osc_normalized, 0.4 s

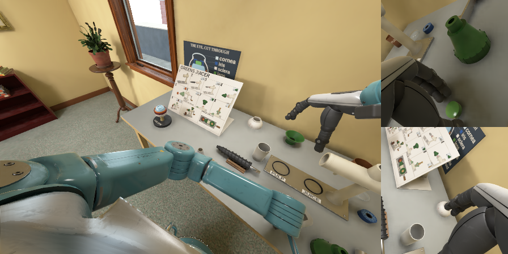R 487 -123 294, 0 0 -100, 87 49 0, 96, tips 15 -12 123, 21 106 124, 4 106 125. L 340 -201 19, 0 0 -100, -64 77 0, 40, tips 15 -20 124, 21 -74 125, 4 -75 125. Base. Camera 128 38 543, 63 33 -70, 46 -89 0

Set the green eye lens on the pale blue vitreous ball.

[0.000, 0.000, 0.000, 0.000, 0.000, 0.000, -1.00, 0.000, 0.000, 0.000, 0.000, 0.000, 0.000, 0.000, 0.000, 0.000, 0.000, -0.001, -0.027, 0.000, 0.000, 0.000, 0.31, -0.001, -0.027, 0.000, 0.000, 0.033, -0.001, 0.000, 0.022, -0.001, 0.000, 0.000, 0.000]
